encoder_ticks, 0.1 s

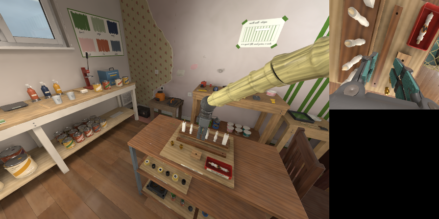R joints 136 7 30 98 -32 -49 140, 752 -25 913, 0 1 -100, -99 17 1, 43. Torso joints 531. Camera 136 29 1407, 83 28 -47, 32 -95 0
3601,2126,2384,3161,1679,1486,3645,43,531

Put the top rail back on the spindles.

3575,2118,2374,3164,1667,1517,3653,43,531
